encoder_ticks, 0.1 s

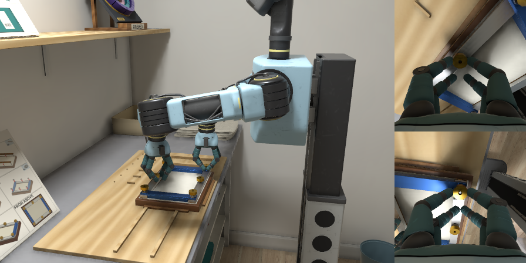R joints 49 43 -77 135 -122 99 78, 288 -102 892, 0 0 -100, -99 -13 0, 21, tips 19 -19 131, 19 19 131, -19 8 128, -19 -8 128. L joints 81 17 -100 91 -100 78 -63, 439 8 886, 0 0 -100, -76 -65 0, 21, tips 18 18 131, 19 -19 131, -19 -14 130, -19 14 130. Torso joints 734. Base. Camera 56 1143 1403, 20 -94 -29, -98 -21 0
2602,2534,1174,3579,654,3169,2937,21,19,-19,131,19,19,131,-19,8,128,-19,-8,128,2968,2244,914,3088,915,2932,1330,21,18,18,131,19,-19,131,-19,-14,130,-19,14,130,734,0,0,2048

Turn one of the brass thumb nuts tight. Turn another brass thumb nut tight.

2552,2522,1234,3559,637,3197,3294,6,19,-14,130,19,10,129,-19,10,129,-19,-11,129,2981,2244,902,3066,935,2920,911,6,18,14,130,19,-13,129,-19,-12,129,-19,12,129,734,0,0,2048
